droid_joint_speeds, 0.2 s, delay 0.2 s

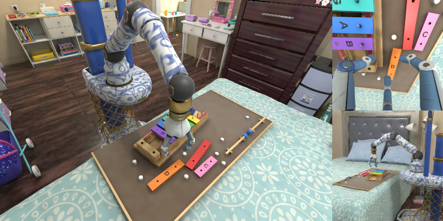R joints 1 48 -13 73 8 60 9, 621 -94 112, -1 -4 -100, 92 -39 1, 63, tips 0 -40 147, 34 20 146, -34 20 146. Torso joints 416. Base. Camera 872 -377 597, -56 53 -64, 68 73 1

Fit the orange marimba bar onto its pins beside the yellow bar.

[0.34, 0.54, 0.18, -0.67, -0.04, 0.11, -0.72, 0.55, 0.000, 0.000, 0.000, 0.000, 0.000, 0.000, 0.000, 0.000, 0.000, 0.000, 0.000, 0.000, 0.00]
